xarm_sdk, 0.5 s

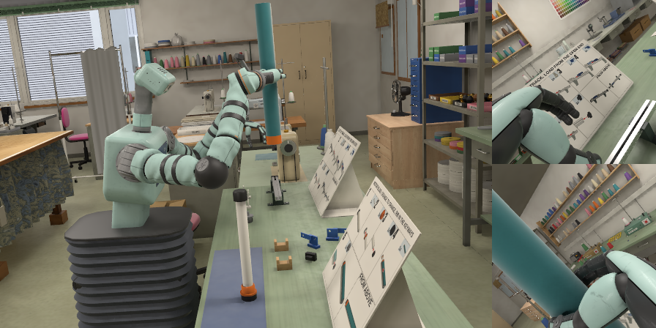R 513 -86 529, -5 100 0, 100 5 0, 44, tips 12 9 104, 17 65 105, 3 66 105. L 463 343 230, 14 -32 -94, -90 36 -26, 50, tips 13 -7 105, 18 -71 106, 4 -70 105. Base. Camera 444 -1755 599, -2 98 -21, 100 0 -8
right.set_servo_cartesian([512.9, -85.7, 529.0, 107.7, -89.8, 165.1])
right.set_gripper_position(459)
right.move_thumb(11.7, 9.3, 104.4)
right.move_index(17.1, 65.1, 105.4)
right.move_middle(3.1, 65.9, 105.3)
left.set_servo_cartesian([463.1, 342.9, 230.0, -164.6, -13.6, -115.5])
left.set_gripper_position(532)
left.move_thumb(13.0, -7.4, 104.9)
left.move_index(17.7, -70.5, 105.7)
left.move_middle(3.6, -70.5, 105.4)
base.move(0.0, 0.0, 0.0)

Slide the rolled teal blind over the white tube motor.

right.set_servo_cartesian([471.6, -73.8, 528.9, 120.6, -89.8, 152.7])
right.set_gripper_position(304)
right.move_thumb(15.7, 35.3, 99.4)
right.move_index(16.8, 48.5, 102.0)
right.move_middle(3.6, 56.1, 103.0)
left.set_servo_cartesian([462.9, 343.0, 230.1, -164.5, -13.6, -115.5])
left.set_gripper_position(539)
left.move_thumb(13.1, -7.5, 104.9)
left.move_index(17.7, -70.7, 105.7)
left.move_middle(3.5, -70.4, 105.4)
base.move(0.0, 0.1, 0.0)
